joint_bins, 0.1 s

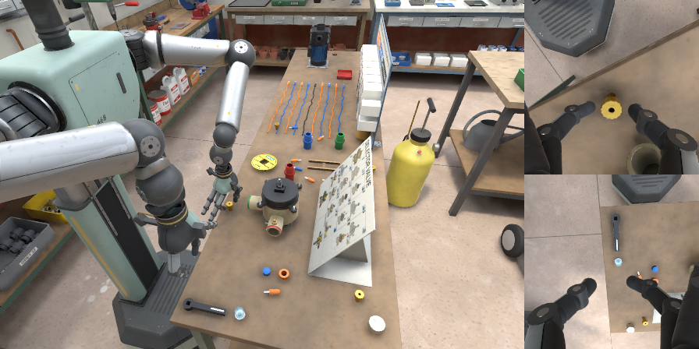R joints 123 56 -123 121 -76 12 60, 453 -300 291, 1 0 -100, -1 100 0, 36, tips 0 -28 145, 23 99 133, 0 26 147, -23 101 131. L joints 86 22 -128 112 -54 -17 54, 380 108 40, 0 0 -100, 53 85 0, 40, tips 0 30 145, 23 -103 129, 0 -28 147, -23 -103 129. Torso joints 820. Base. Camera 722 -619 857, -21 73 -65, 97 23 -5

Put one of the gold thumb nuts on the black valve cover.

128 128 128 128 128 128 128 73 128 128 128 128 128 128 128 128 128 128 128 128 128 128 128 128 128 128 128 59 128 125 128 128 128 128 128 131 128 128 128 128 128 128 128 128
